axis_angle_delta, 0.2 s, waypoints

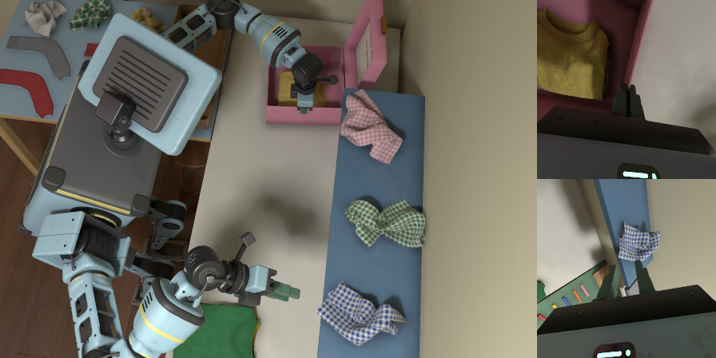R 570 -326 1199, 82 0 -57, 57 0 82, 29. L 544 359 878, 0 0 -100, 9 -100 0, 4. Base. Camera 578 -639 2399, -7 43 -90, 99 13 -1

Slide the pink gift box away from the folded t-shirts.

right position: 0.0 0.0 0.0
left position: 1.7 0.3 0.2; rotation: 0.47 -0.61 0.64 0.8; gripper: 0.0
base: 0.0 0.0 0.0
